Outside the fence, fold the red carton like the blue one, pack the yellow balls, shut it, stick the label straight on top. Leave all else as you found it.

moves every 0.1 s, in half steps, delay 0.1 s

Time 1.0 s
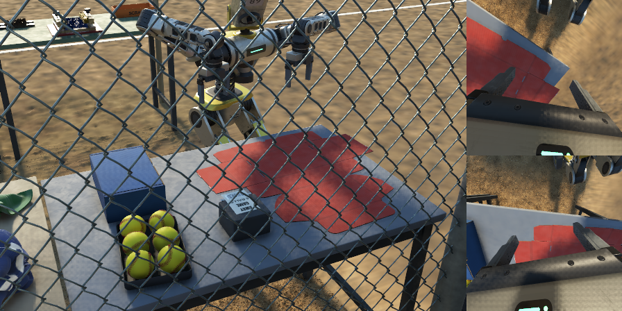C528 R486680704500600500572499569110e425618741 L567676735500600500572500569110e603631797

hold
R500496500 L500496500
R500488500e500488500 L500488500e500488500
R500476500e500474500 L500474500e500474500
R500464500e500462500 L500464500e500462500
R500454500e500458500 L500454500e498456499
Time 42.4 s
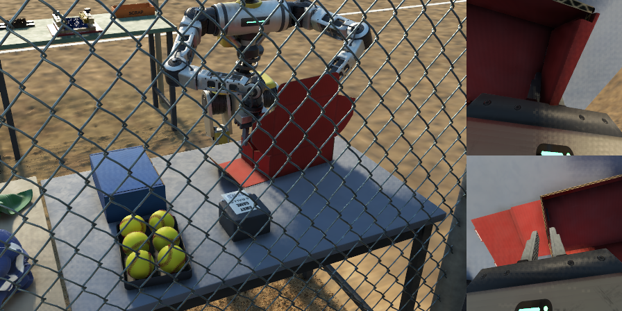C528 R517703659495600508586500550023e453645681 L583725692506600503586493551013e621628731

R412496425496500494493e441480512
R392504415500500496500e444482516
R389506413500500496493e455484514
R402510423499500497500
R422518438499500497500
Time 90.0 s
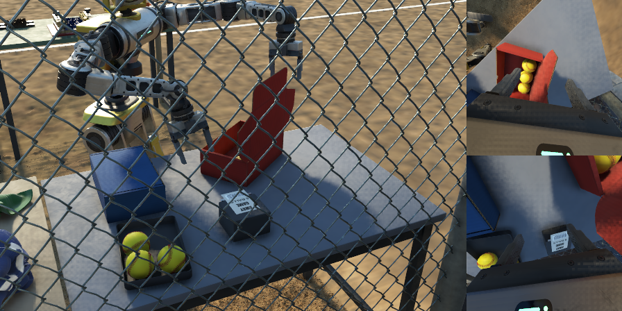C528 R475687600528595484585483549086e393618586 L551657697504599488591491459090e503610759

R426502370492492518500
R428514371492492520500
R427528373492492525503
R429544378491490527500
R431554383491488527500
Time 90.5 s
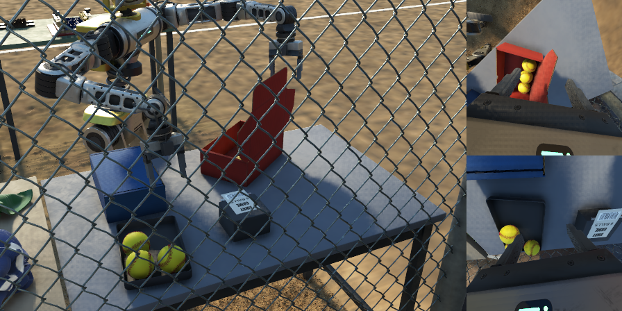C528 R456690566512597480583501555086e380620587 L551657697504599488591491459090e503610759

R438554394492490525500
R447548409493492521500e533502494
R461536432496494516500e533500494
R473524454495496511500
R488512478
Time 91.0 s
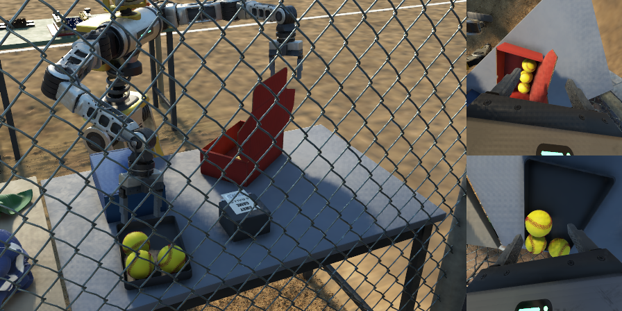C528 R441702540495597475576520561089e386621586 L551657697504599488591491459090e503609759

R499504493499498502500
hold
hold
hold
hold
R498522495
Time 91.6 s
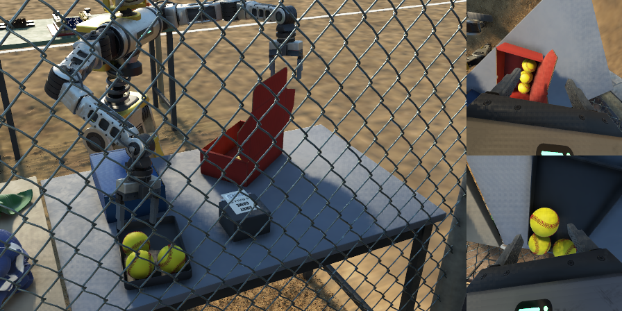C528 R439704537493596474575523562089e388621586 L551657697504599488591491459090e503610759

R496542490
R495556487
R495560485
R496552488
R497538490
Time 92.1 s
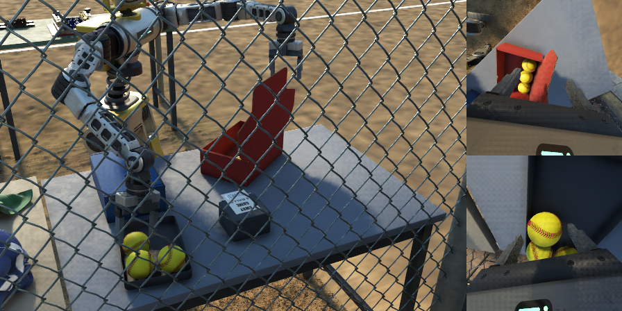C528 R438715534492596474575523562089e393625586 L551657697504599488591491459090e503610759

R500520496
hold
hold
R500498500500500500474
hold
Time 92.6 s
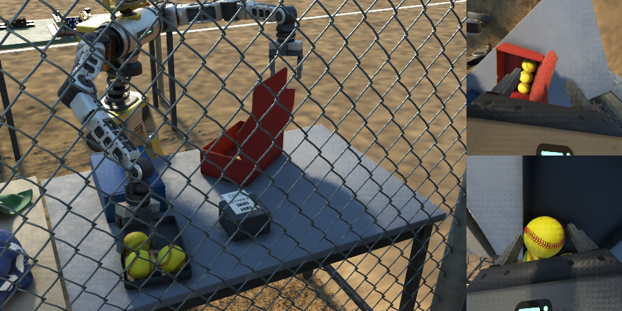C528 R438720533493596474575523562089e396627587 L551657697504599488591491459090e503610759

hold
hold
hold
hold
R501472507
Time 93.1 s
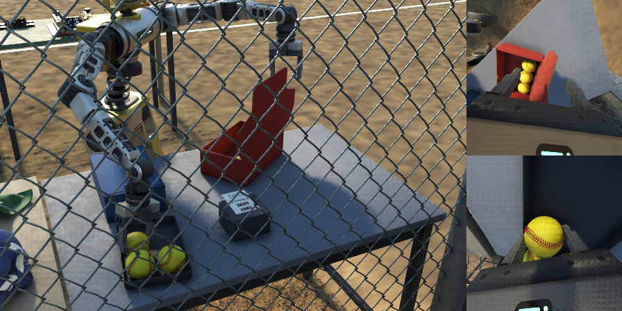C528 R438720533493596474575523562070e396627587 L551657697504599488591491459090e503610759

R504442517
R510418528500500500504
R517410542
R532426565502502501500
R544450587504506500500e490484498
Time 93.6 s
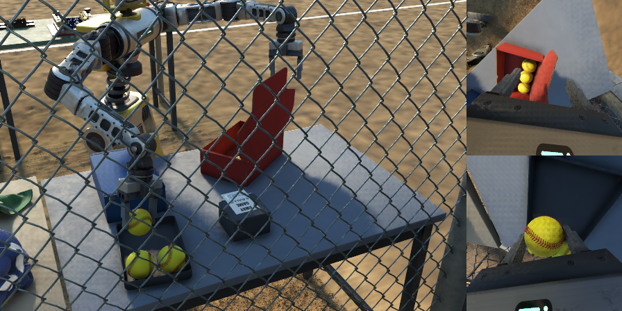C528 R440703540493596474575523562070e387622586 L551657697504599488591491459090e503610759

R555472607507508499500e510488497
R563482621510508497500e525490497
R567488627510506497500e539492499
R567488627510506497500e549492501
R567488627510506497500e560490501
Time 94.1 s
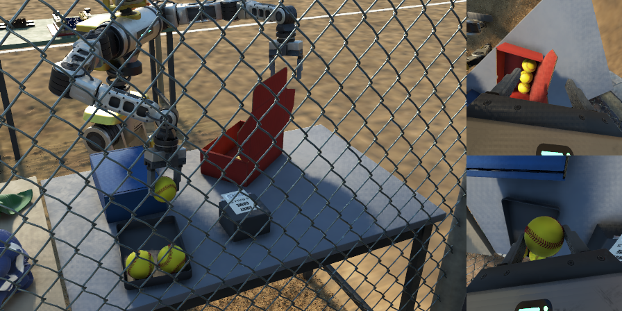C528 R456696570493598481579518559070e390619586 L551657697504599488591491459090e503609759

R565488626510508497500e568490504
R565486626510508497500e572490508
R565488626509508499500e579490513
R565488626507510499500
R562488627506514500500
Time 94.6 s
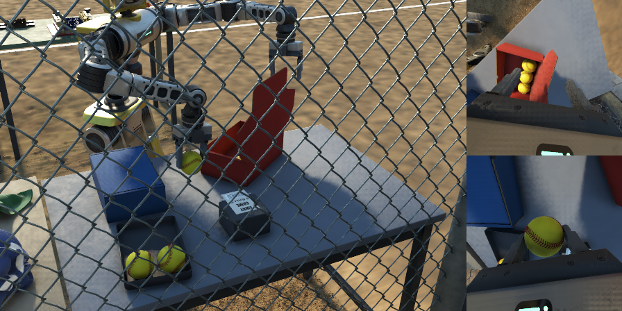C528 R473693604493599489583512554070e409616588 L551657697504599488591491459090e503610759

R560488627506514500500
R563488625506514500500e599494547
R563490625506514502500
R562492627506514500500
R563498625504514500500
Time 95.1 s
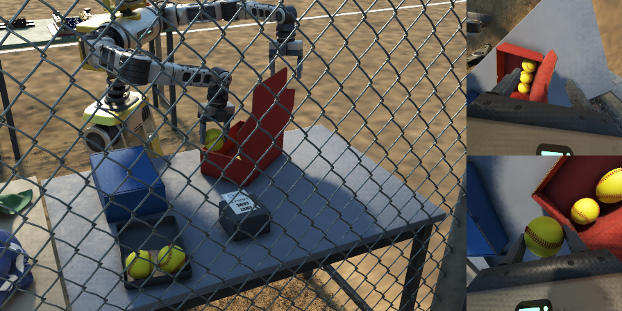C528 R489690638490599494589512543070e435615599 L551657697504599488591491459090e503610759

R566500622505514498500e582510579
R568506623506512496500e576510588
R569510621505512493500e568514593
R569514617505512493500e559522598 Le500504500
R564518608505510493500e548524598
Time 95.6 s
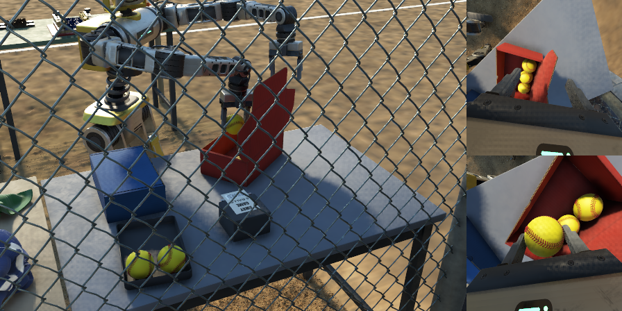C528 R506692671492600500594508532070e456619622 L551657697504599488591491459090e503610759

R549534585502508494500
R534554559502506494500
R518576531
R506588511
R499582502
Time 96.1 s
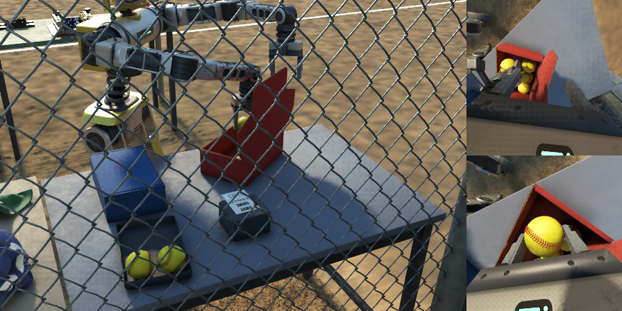C528 R515705689495600503596504527070e464629643 L551657697504599488591491459090e503610759

R497564501
R498548499
R498536499500500500510e499514513
R499520497
hold
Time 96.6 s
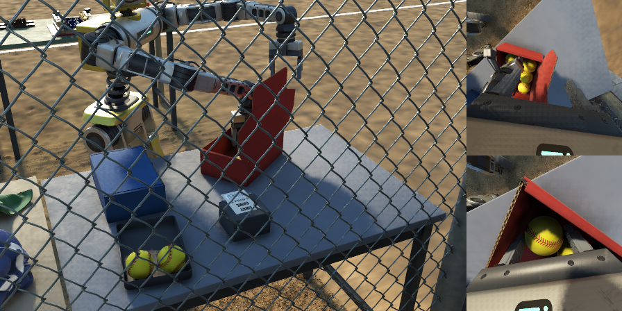C528 R515720689495600503596504527080e464638647 L551657697504599488591491459090e503610759

hold
R500500500
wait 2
R502472501
R503440499
R504412495
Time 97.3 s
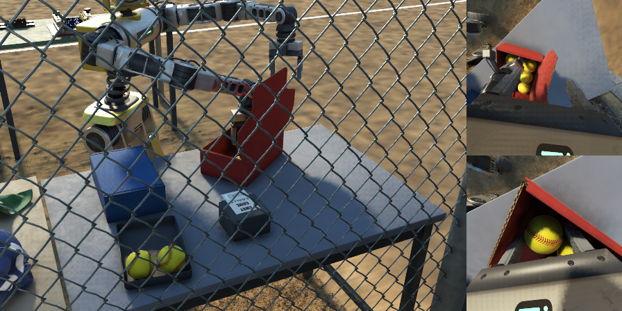C528 R515716689496600503596503527080e464637647 L551657697504599488591491459090e503610759

R502400490
R492410473498496499500e496442457
R479432452496492498500e487450443
R463462422494488498500e474458422
R452484396493484497500
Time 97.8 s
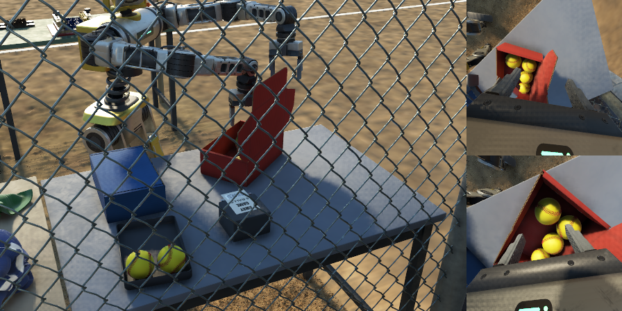C528 R513695681497600501595503531080e463623636 L551657698504599488591491459090e503610759

R443496381491482496500
R439498375491482496503
R437500375491482496500e422482405
R440502373491482496500e418480416
R440502373491480496500
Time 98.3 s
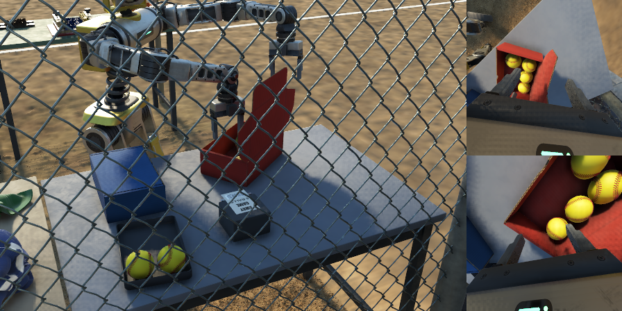C528 R497693649502600493589502546083e447617610 L551657697504599488591491459090e503610759

R438504373491480496500
R437504375492482499500
R439508375493484501503e402496453
R439512375494486504500
R437512375496486505500
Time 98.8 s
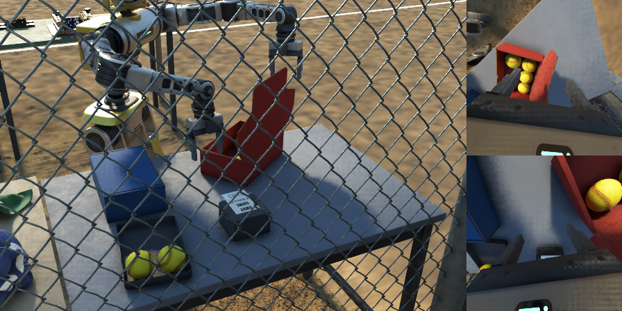C528 R481695615506599487580503560086e421615592 L551657697504599488591491459090e503610759

R437514375496486505500
R439514375496486505500e419504486
R439514375491484501500
R441514374486482497500
R440516372483480495500
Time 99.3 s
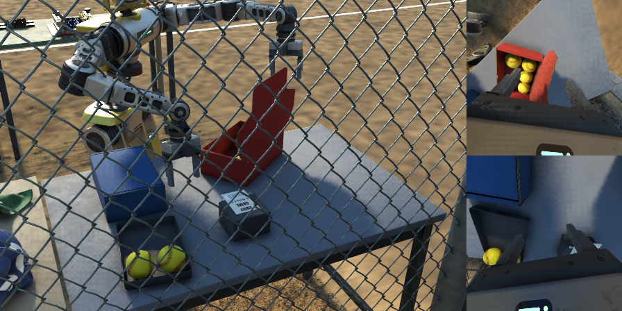C528 R465699582506598482571508570086e397617586 L551657697504599488591491459090e503610759

R443516371480478492503
R445514371478478491500
R445514371479478489500
R447512372479478489500
R446514374478480491500
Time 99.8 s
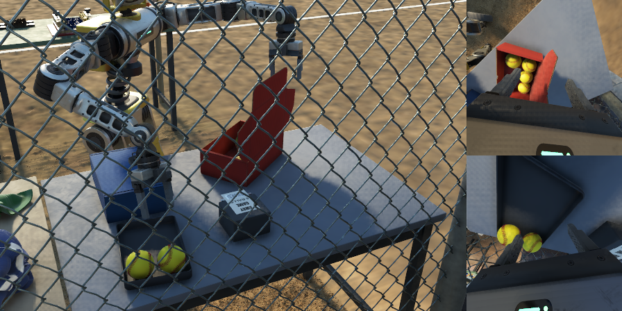C528 R450703548519593468557516580089e379621587 L551657697504599488591491459090e503610759

R451512387480482492500
R460510403484482491500
R471508428488486493500
R481504451491492496500
R493502475
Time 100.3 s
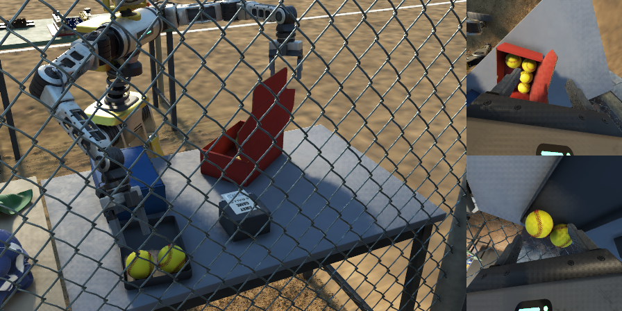C528 R440706522531585458547524585089e377623588 L551657697504599488591491459090e503610759

R499500491498498499500
hold
hold
R506518490
R514536477
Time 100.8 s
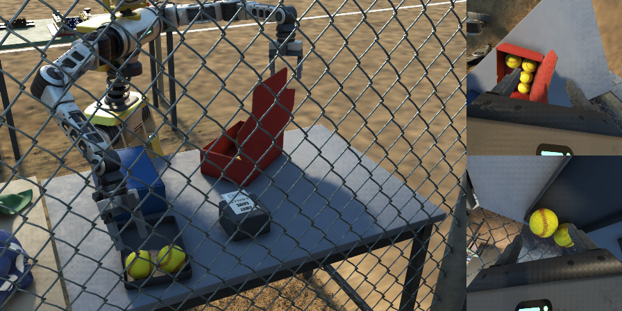C528 R439706520532585458546525585089e378623588 L551657697504599488591491459090e503610759

R521550470
R522552468
R518546473
R513536479
R506520490
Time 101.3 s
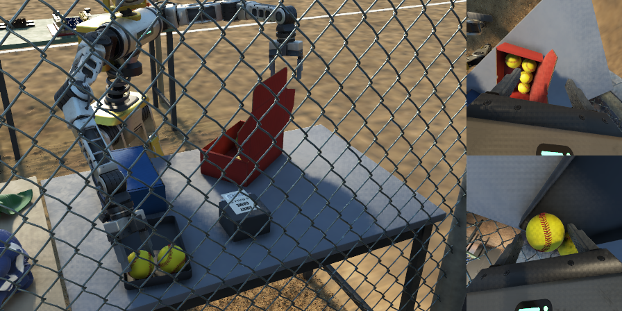C528 R444718512532585458546525585089e393631587 L551657697504599488591491459090e503610759

hold
hold
R500498500500500500474
hold
hold
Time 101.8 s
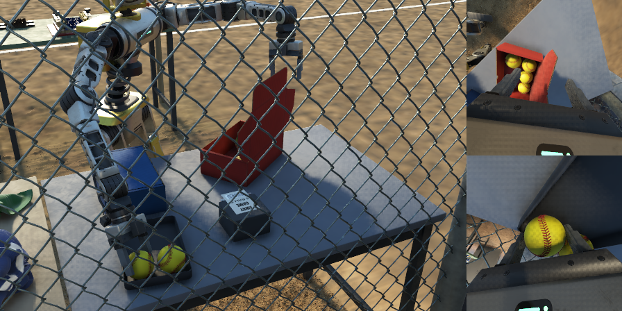C528 R445720512532585458545525585072e396635588 L551657697504599488591491459090e503610759

hold
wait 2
R491472511
R480446527
R476428542
R483424556503500499500
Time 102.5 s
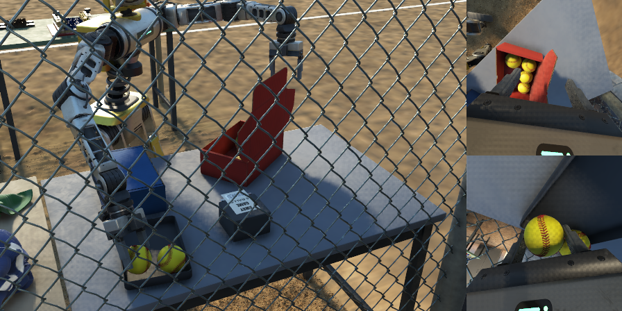C528 R443714514532585457546526585070e390628587 L551657697504599488591491459090e503610759

R506436574513502501500
R533454594526502504500
R559470613536502506500
R574480626540502508500
R579484634541502506500
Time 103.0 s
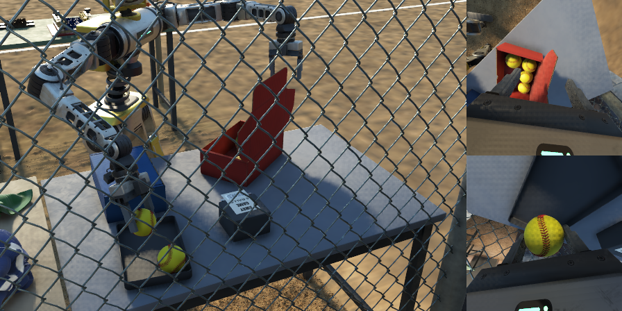C528 R447700535529591471546513588070e375622588 L551657697504599488591491459090e503610759

R577484638541502506500
R568486638529510508500e542490492
R559488639513520510500e544486494 Le500498500
R549488639504526510500e547488496
R542488639502530512500e555490497
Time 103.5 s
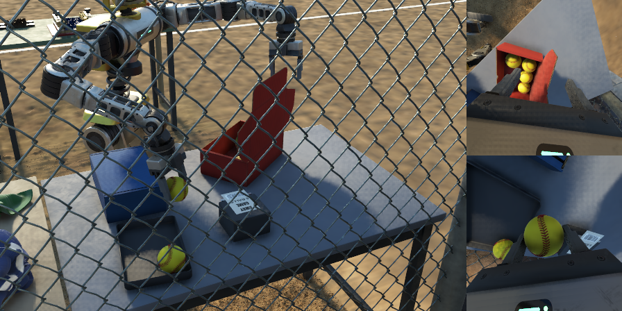C528 R465696571522597494554493584070e386619586 L551657697504599488591491459090e503610759

R538488639502530512500e574488500
R540488640502530512500e591486505
R542490639502532512500e605484513
R547494638502532512500e623486527
R552498636502536512500
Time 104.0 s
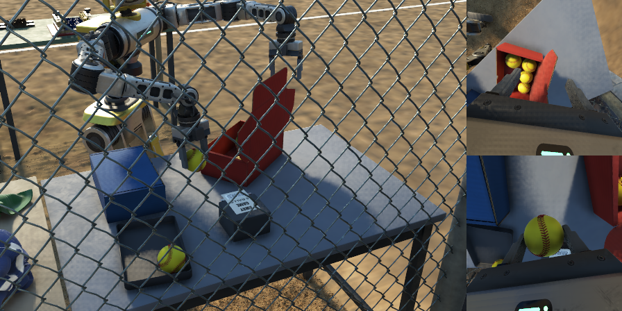C528 R475693608509599491574500567070e407616588 L551657697504599488591491459090e503610759

R558500632504538510500
R560502628506540511500
R560504622504538510500
R551518603503532508500e587514568
R535536577504524506500e563520556
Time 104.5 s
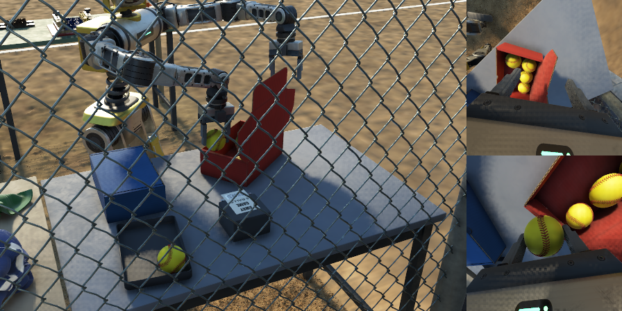C528 R490694643495600492592508538070e440617603 L551657697504599488591491459090e503610759

R517562544503516503500
R504586517
R497588501
R494572498
R495552496
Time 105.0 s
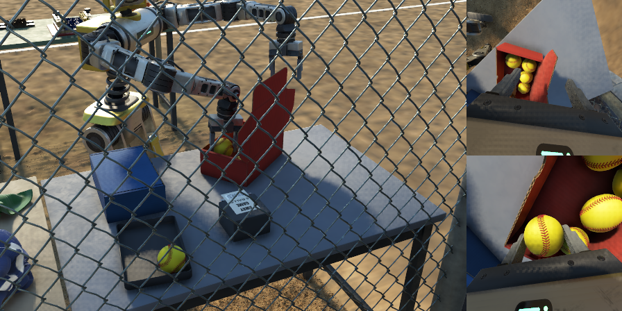C528 R494711654490599495596511526070e450627613 L551657697504599488591491459090e503610759

R495542496501498498510
R496526498
R498510499500500500500
hold
hold
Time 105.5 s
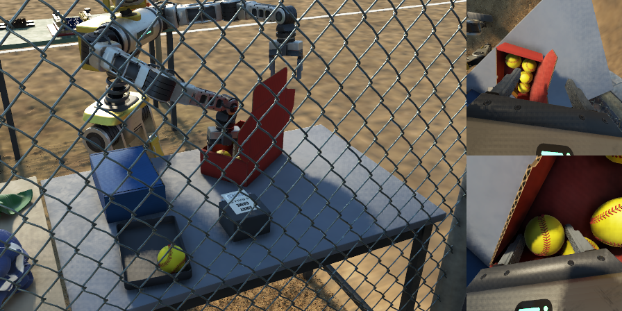C528 R493720653491600495596510527080e449633614 L551657697504599488591491459090e503610759

hold
R504470502e502474496
R506438502
R507410503
R505400498
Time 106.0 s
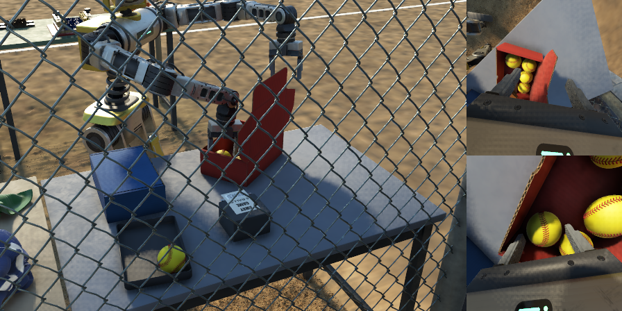C528 R494712654491599495596510527080e450628613 L551657697504599488591491459090e503610759

R498410480499502497500
R486434455495504496500
R469462422494506493500e443466449
R456484396493508491503e424474438
R448496379492510488500
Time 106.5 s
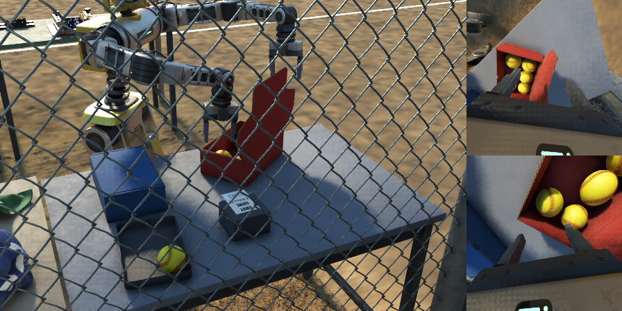C528 R490694642496600492597506524082e442617605 L551657698504599488591491459090e503610759

R449498371490508487500
R449500367489508489500
R454498364489506489500e395500461
R457496363487504488500e399498471
R459494362487504490503e404500480
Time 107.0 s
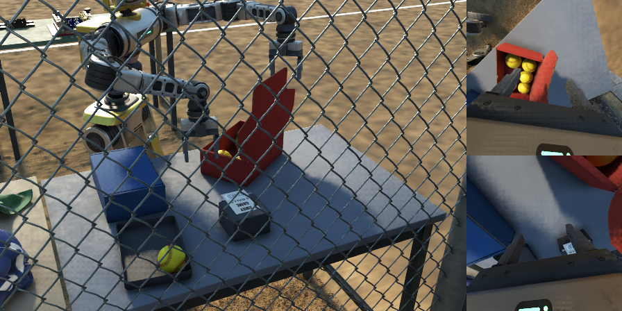C528 R477693603507598482599496516083e409616588 L551657697504599488591491459090e503610759

R461494363489504491500e418504488
R462494361489504491500
R462494361487504490500
R461496363487504488500
R463494364487504488500
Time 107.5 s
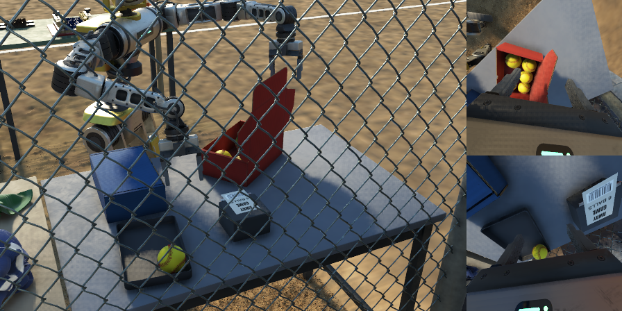C528 R468692570515595473598489514086e392617586 L551657697504599488591491459090e503610759

R463498364487504490500
R469510370487504490500
R476526380487506490503
R487546401485510489500e528506494
R497560423484510491500
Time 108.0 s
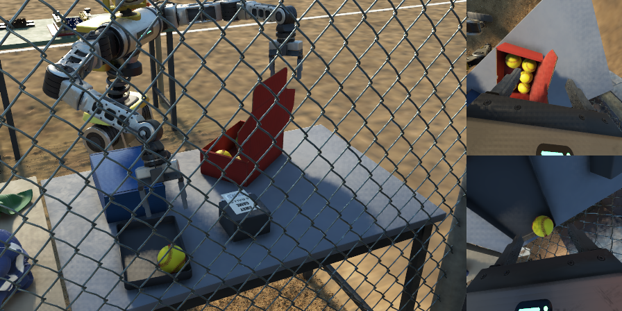C528 R460695535522590462598481511089e386620586 L551657697504599488591491459090e503610759

R504554448486508492500
R505544467492506494500
R503524486494504498500
R503508497
hold
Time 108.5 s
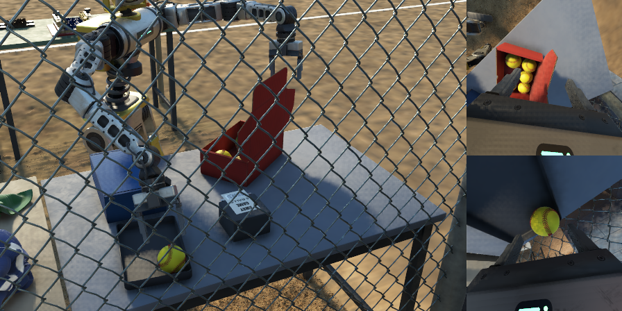C528 R460706525523585452597477507089e395623586 L551657697504599488591491459090e503610759

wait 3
R502500501
hold
R502500501
hold
hold
